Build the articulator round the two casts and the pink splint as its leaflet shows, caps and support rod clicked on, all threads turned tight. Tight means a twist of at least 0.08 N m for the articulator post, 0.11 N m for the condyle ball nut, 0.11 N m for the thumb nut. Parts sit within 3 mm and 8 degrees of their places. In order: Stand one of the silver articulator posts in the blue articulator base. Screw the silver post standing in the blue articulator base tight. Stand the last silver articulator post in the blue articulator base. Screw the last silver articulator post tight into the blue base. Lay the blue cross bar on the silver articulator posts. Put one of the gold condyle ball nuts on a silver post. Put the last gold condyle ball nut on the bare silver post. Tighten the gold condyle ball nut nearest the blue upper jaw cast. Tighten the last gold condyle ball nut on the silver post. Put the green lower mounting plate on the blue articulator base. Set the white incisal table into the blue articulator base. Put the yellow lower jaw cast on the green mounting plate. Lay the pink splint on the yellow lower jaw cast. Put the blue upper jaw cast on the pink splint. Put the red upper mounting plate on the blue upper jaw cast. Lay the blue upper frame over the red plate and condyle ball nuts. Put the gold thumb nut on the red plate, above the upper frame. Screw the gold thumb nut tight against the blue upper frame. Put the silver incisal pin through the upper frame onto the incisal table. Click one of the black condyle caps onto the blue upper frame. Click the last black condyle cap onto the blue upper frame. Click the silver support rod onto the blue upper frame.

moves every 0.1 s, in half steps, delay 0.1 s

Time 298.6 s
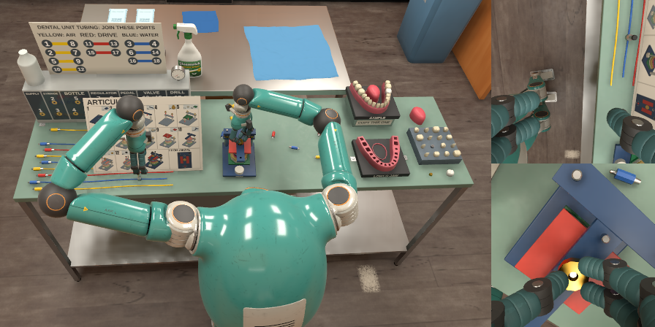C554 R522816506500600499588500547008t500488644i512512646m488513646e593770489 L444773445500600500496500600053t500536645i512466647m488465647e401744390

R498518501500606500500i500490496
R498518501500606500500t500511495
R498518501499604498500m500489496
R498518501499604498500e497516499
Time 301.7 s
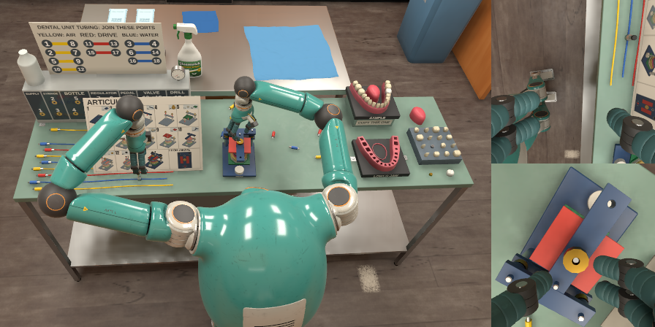C554 R523808506500600500420500440033t500475645i512524647m488525647e593764488 L444773445500600500496500600053t500536645i512466647m488465647e401744390

hold
R505502501t500504500i500496500m500496500
R528502509t500505500i500495500m500495500
R556504521t500505500i500495500m500495500
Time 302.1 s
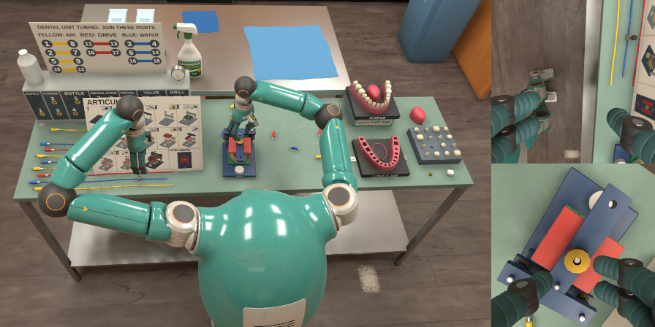C554 R527808507500600500420500440026t500478645i512521647m488522647e595764488 L443773445500600500496500600053t500536645i512466647m488465647e401744390

R586506534t500501500i500499500m500499500
R604506542500498500500t500507497i500494498m500494498
R613506544t500501500i500498500m500497500
R615506545t500506499i500495499m500495499
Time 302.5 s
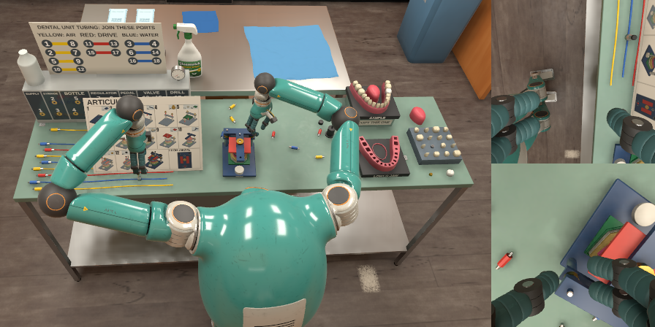C554 R546809515500600500421500439018t500483644i512517646m488518646e613765486 L444773445500600500496500600053t500536645i512466647m488465647e401744390

R613506544500498500500t500510497i500492498m500492498
R613506544t500499501i500501501m500501501
R615506545i500503501m500503501
R614506546
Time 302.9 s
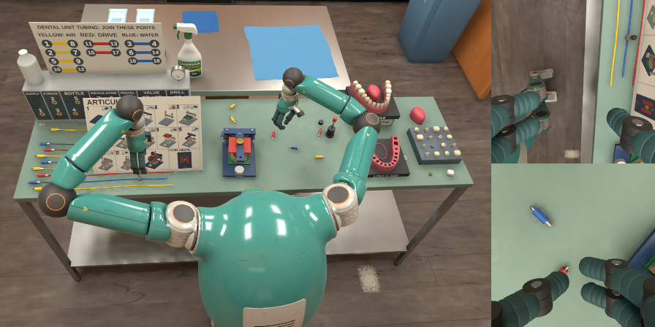C554 R571810524500600500422500438014t500484645i512515646m488516646e629765480 L444773445500600500496500600053t500536645i512466647m488465647e401744390

R613506544
R613506544500498500500
R613504544t500499500
R614506543501498497500
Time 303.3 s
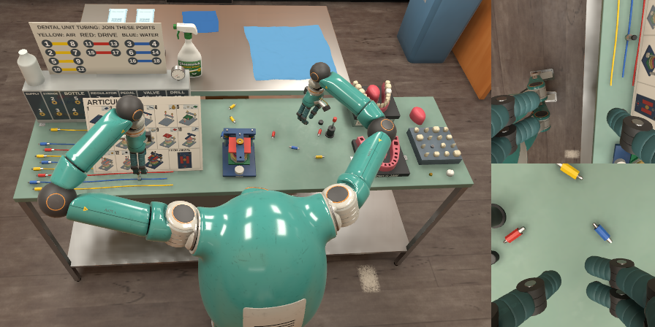C554 R595811533499600500422499437019t500481645i512518646m488518647e639765474 L444773445500600500496500600053t500536645i512466647m488465647e401744390

R613506544
R606506541
R585504532
R560502524
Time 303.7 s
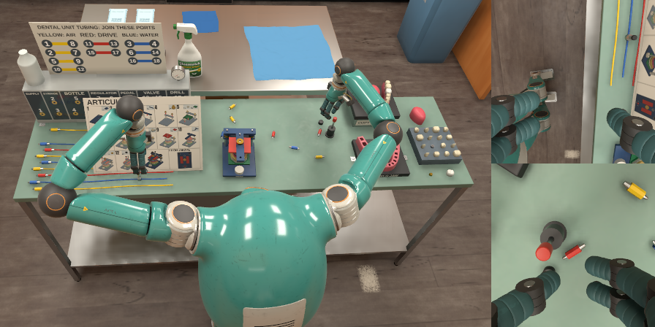C554 R619812542500600500422500437020t500481645i512518646m488518647e642765472 L444773445500600500496500600053t500536645i512466647m488465647e401744390

R532502512
R509500504
R500500500
hold
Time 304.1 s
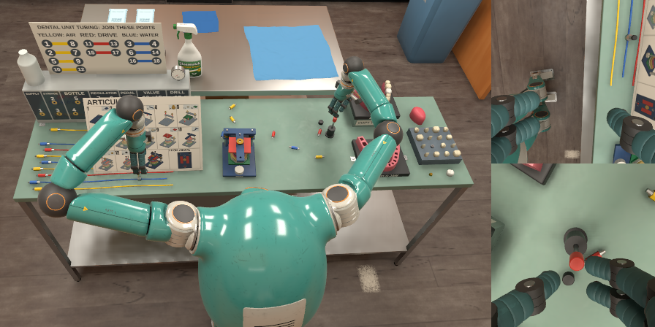C554 R622812543500600500422500437020t500481645i512518646m488518647e642765472 L444773445500600500496500600053t500536645i512466647m488465647e401744390

hold
hold
R498522501
R498544501
R498552501
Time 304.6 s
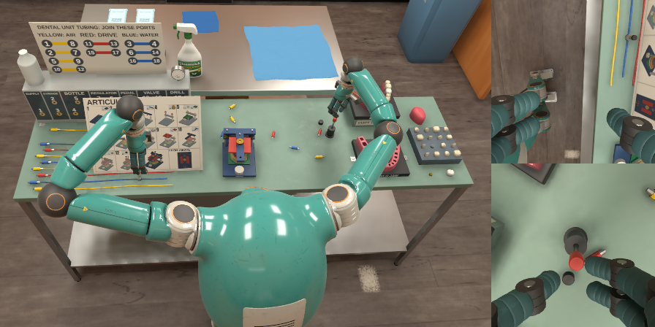C554 R621815543501600500422500437020t500481645i512518646m488518647e642767472 L444773445500600500496500600053t500536645i512466647m488465647e401744390

R498544501
R498526501
hold
R500500500
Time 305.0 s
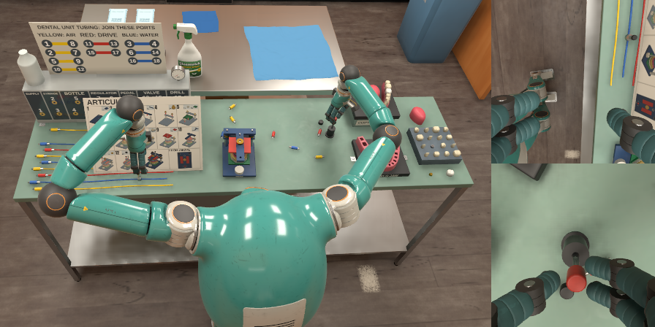C554 R621822543500600500422500437020t500481645i512518646m488518647e642770472 L444773445500600500496500600053t500536645i512466647m488465647e401744390

hold
Rt500504500i500496500m500496500
Rt500505500i500495500m500495500
R502500499t500505500m500495500
Rt500505500i500495500m500495500
